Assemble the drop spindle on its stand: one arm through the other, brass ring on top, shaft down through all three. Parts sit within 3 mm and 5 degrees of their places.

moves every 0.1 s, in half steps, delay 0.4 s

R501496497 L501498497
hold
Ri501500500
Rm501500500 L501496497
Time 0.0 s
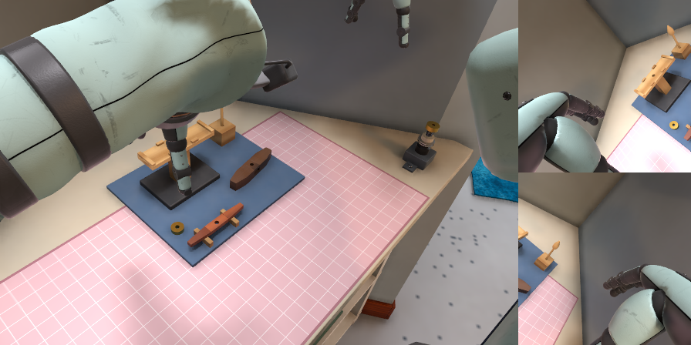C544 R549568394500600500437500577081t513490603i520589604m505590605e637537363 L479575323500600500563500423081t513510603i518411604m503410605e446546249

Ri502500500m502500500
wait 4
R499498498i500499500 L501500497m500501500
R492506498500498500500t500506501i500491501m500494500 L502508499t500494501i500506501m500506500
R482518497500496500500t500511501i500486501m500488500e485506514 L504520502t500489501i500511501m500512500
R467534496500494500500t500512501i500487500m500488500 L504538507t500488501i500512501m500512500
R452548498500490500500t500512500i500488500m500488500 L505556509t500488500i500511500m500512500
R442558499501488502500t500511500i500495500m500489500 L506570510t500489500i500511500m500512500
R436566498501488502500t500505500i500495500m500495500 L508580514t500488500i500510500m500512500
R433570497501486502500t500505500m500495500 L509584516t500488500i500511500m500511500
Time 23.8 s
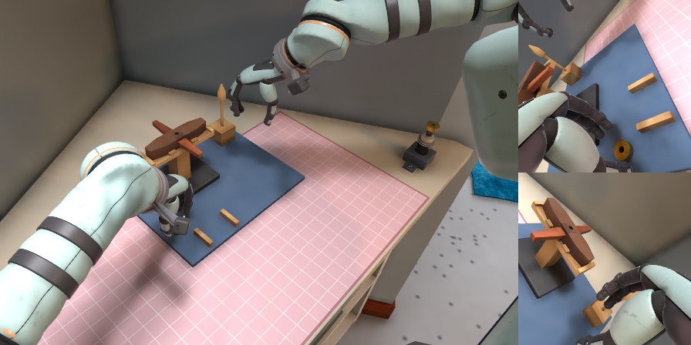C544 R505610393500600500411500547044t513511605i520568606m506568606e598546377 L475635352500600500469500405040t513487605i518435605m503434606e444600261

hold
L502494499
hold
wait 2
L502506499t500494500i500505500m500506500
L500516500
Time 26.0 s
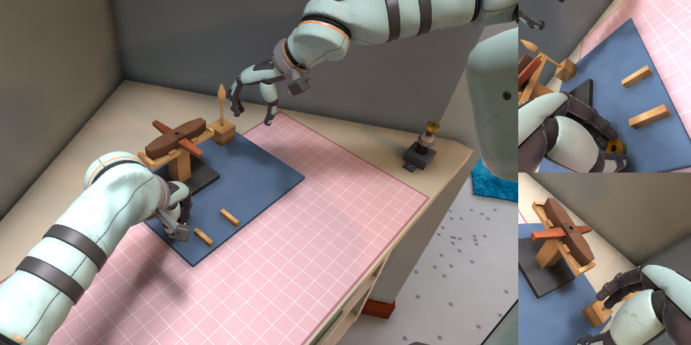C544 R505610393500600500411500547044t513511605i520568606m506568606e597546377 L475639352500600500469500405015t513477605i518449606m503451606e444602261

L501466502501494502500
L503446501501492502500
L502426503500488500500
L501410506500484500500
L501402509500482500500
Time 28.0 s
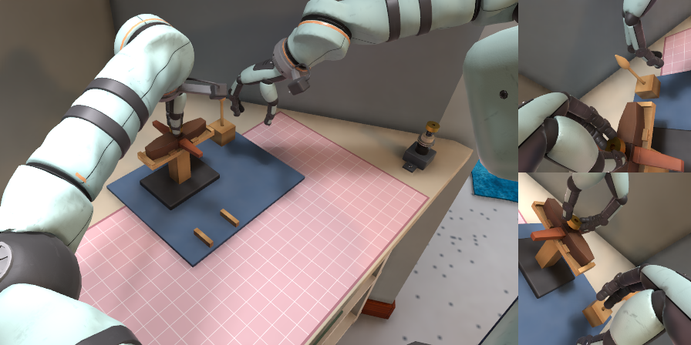C544 R505610393500600500411500547044t513511605i520568606m506568606e598546377 L473608380500600500512500401014t513475605i518448605m503450606e457579287

L499508498504500502500
L499508498
L501504497t500486496m501507497
hold
hold
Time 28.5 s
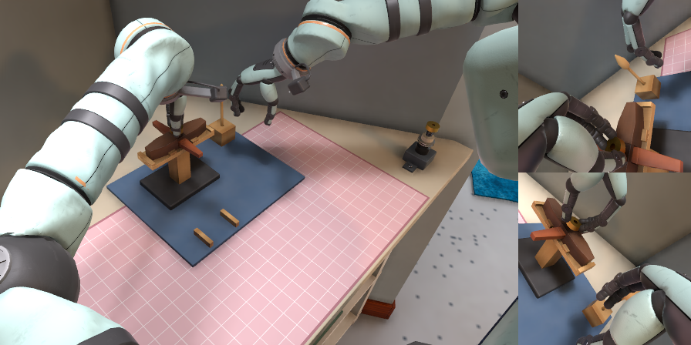C544 R505610393500600500411500547044t513511605i520568606m506568606e598546377 L473609381500600501512501401014t513475605i518448605m503450606e457580287

Rt500502500i500499500m500499500 Lt500493498i500505498m500503498
Rt500506499i500498499m500497499 Lt501500500i500501500m499500500
Rt500503500m500497500 Lt500501500i500499500m500499500
Rt500503500i500498500 Lt500502500i500498500m500498500
Rt500507499i500496500m500497500 Lt500502500i500498500m500498500
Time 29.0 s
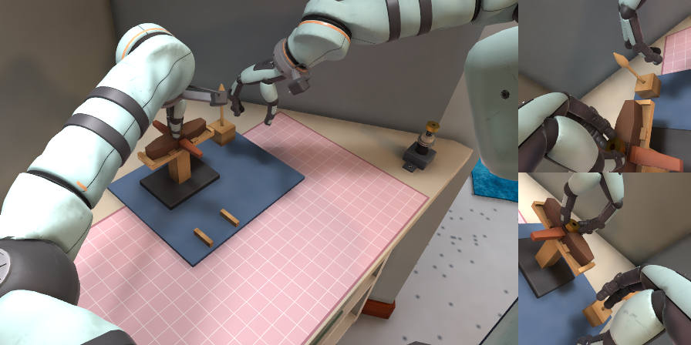C544 R505610393500600500411500547044t513511605i520568606m506568606e598546377 L473610381499600502512502401014t513475605i518448605m503450606e456581286

Rt500501500i500499500m500499500 Lt500503500i500498500m500497500
Rt500498500i500499500 Lt500509500i499492500m500489500
Lt500515499i499486499m501487499
Rt500498500 Lt500514499i499485499
L501498497t500506500
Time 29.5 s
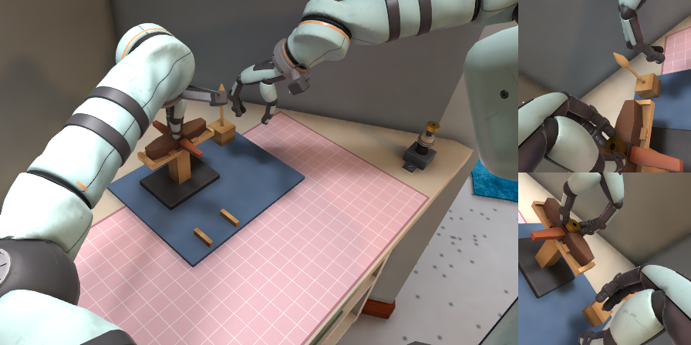C544 R505610393500600500411500547033t513518604i520564605m506564605e598546377 L473610381499600502512502401018t513477605i518445606m503447606e456581287

Lt500499500i501500500
Lt500496500i501504500
Lt500497500
hold
L501490497
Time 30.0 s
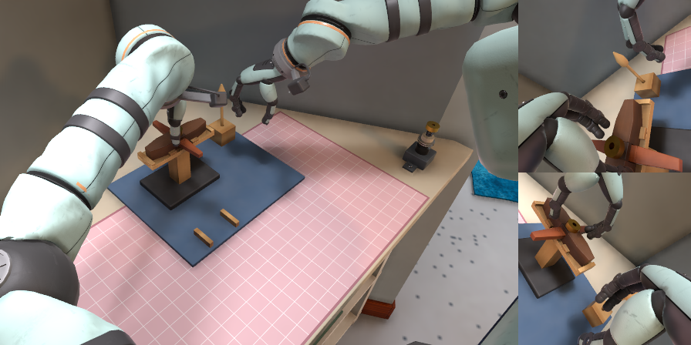C544 R505610393500600500411500547036t513515604i520564605m506564605e598546377 L473610381499600502512502401047t513491604i517429605m504434605e456581286

L501478497
R500490500 L498468489
R496478505 L495460475500504500500
R488466511502502499500 L487470454500510500500
R479456524502506499500 L477496428500516500500
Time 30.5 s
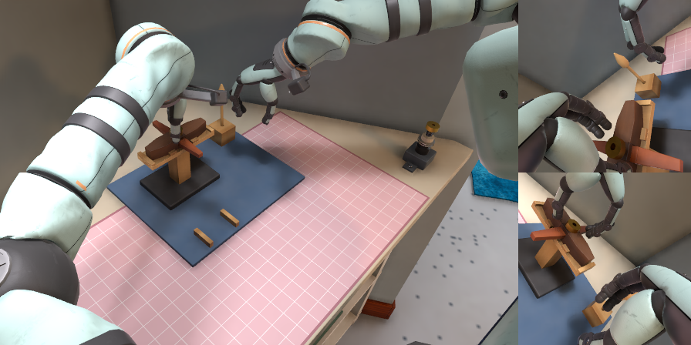C544 R505610393500600500411500547036t513515604i520564605m506564605e598546377 L473609381499600502512502401041t513487604i518434605m504434605e456581286

R469460539500516500500 L470514413499520498500
R459480549501526502500 L469520407496520498500
R458500555501532502500 L472518412496520498500
R462508554503534501500 L476516424497518499500
R469508546503530501500 L482512441497514499500
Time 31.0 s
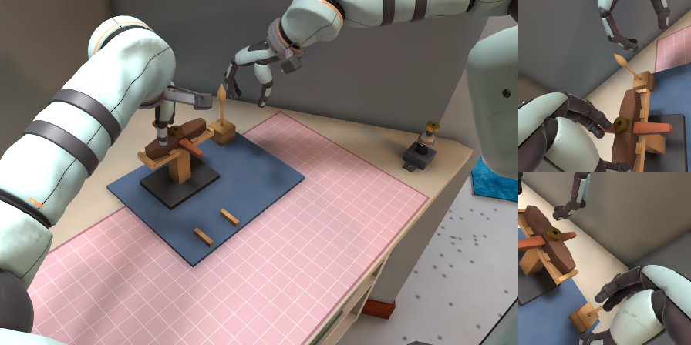C544 R501603398500600500413500550036t513515604i520564605m506564605e595544376 L469605369499600502503502400041t513487604i518434605m504434605e450579278

R478506534503522501500 L489508458497510499500
R489502520503514501500 L495504475497506499500
R498500508 L498500489
hold
L503496498
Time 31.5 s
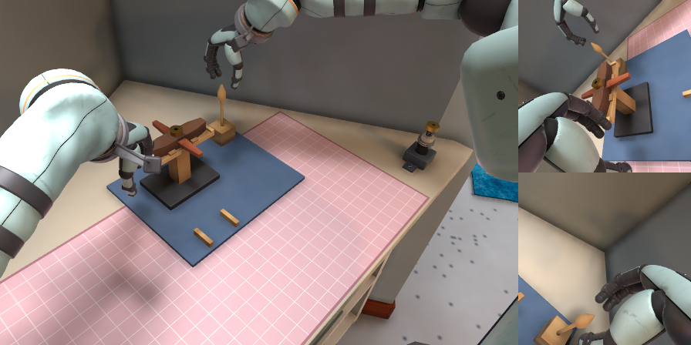C544 R491603411500600499430501571036t513515604i520564605m506564605e580547374 L463609349499600501488501401041t513487604i518434605m504434605e440584258

hold
hold
hold
R503498498
hold
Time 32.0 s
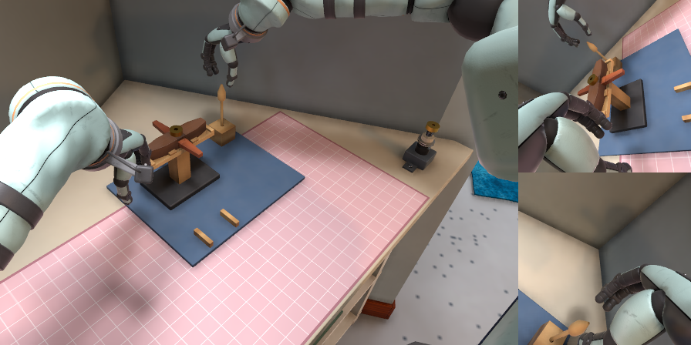C544 R489604413500600500433500574036t513515604i520564605m506564605e576549374 L463610347500600500486500401041t513487604i518434605m504434605e439584255

hold
R503496498
hold
R503498498t500503500i500497500m500497500
R502508499t500505500i500495500m500495500
R502518499498500501500i500495500m500495500
R503528501t500504500i500495500m500495500e488516503
R504532500t500504500i500495500m500495500
R503528498t500504500i500495500m500495500
R503520498t500504500i500495500m500495500
